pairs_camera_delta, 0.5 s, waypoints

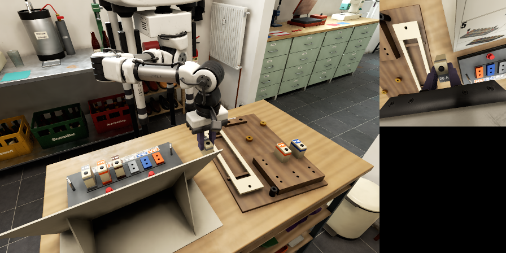R 52 55 635, 2 80 60, -92 26 -31, 25. Base. Camera 579, -1 -80 -60

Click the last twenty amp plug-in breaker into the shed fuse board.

position x=-196 y=+2 z=+8 rotation rx=+0.0 ry=-2.8 rz=-1.8 grip=-25 | base forward=+0 left=+0 turn_left=+0.0
